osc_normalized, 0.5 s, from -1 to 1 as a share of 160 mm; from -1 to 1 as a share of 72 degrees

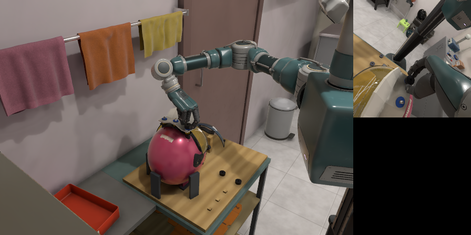R 445 -270 1087, 0 0 -100, -91 41 0, 25, tips 14 28 124, 24 67 125, 6 70 126, -10 43 56, -22 42 51. Base. Camera 308 642 1639, 17 -85 -50, -98 -19 0

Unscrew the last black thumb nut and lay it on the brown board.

[-0.011, 0.004, -0.002, 0.001, 0.001, -0.797, 0.34, -0.001, -0.017, 0.000, 0.000, 0.012, 0.000, 0.000, 0.010, 0.001, 0.001, -0.014, 0.039, -0.001, -0.013, 0.018, 0.000, 0.000, 0.000]
